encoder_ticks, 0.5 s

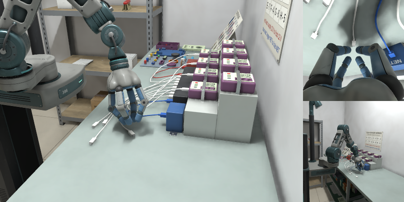R joints 74 -105 23 125 27 24 14, 470 -108 859, 30 -31 -90, 95 11 27, 25, tips 0 -22 158, 22 0 158, 0 22 157, -22 0 157. Torso joints 572. Base. Camera 743 -795 1276, -26 86 -44, 96 28 -1
2888,856,2306,3469,2356,2319,2207,25,0,-22,158,22,0,158,0,22,157,-22,0,157,572,0,0,2048

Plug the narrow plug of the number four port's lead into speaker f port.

2861,872,2380,3457,2360,2292,2229,26,0,-23,158,23,0,158,0,22,157,-23,0,157,572,0,0,2048
